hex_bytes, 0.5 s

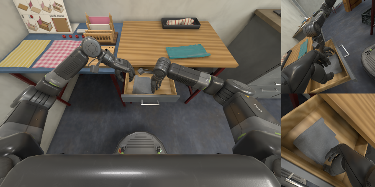R 86 547 332, 0 90 -44, 0 44 90, 17, tips 15 31 124, 21 63 126, 4 63 126, -13 63 122, -27 65 109. L -80 423 328, 5 100 -4, -100 5 -7, 26, tips 15 -26 124, 21 -67 125, 4 -67 125, -12 -68 121, -28 -70 109. Base. Head 0 54. Camera 1291, 0 87 49, 100 0 0

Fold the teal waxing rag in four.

73D77748F5BD78259BD3C8008008007FF7F4800800800800800800800800800800800800800800800800B8E800800800800800800800800800800800800800800800800800800800800
